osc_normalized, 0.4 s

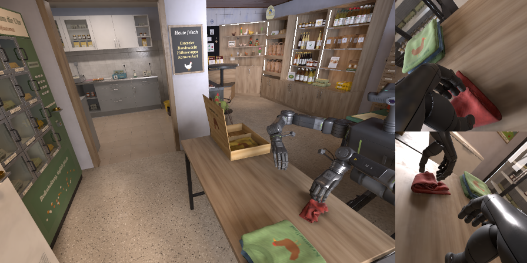R 500 -185 902, 12 29 -95, 35 88 31, 62, tips 15 8 124, 21 85 125, 4 85 125, -12 86 121, -28 88 109. L 462 31 869, 0 1 -100, -99 -12 0, 42, tips 15 -18 124, 21 -75 125, 4 -76 125, -12 -76 122, -28 -78 109. Base. Camera 1169 528 1543, -23 -88 -42, -96 28 -6

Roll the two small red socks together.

[0.000, 0.000, 0.000, 0.000, 0.000, 0.000, -0.29, 0.000, 0.000, 0.000, 0.000, 0.000, 0.000, 0.000, 0.000, 0.000, 0.000, 0.000, 0.000, 0.000, 0.000, 0.000, -0.077, -0.010, -0.033, -0.008, -0.040, -0.062, 0.35, 0.000, -0.036, 0.000, 0.003, 0.028, 0.000, 0.000, 0.033, -0.003, 0.003, 0.037, 0.004, 0.002, 0.036, 0.000, 0.000, 0.000, 0.000]
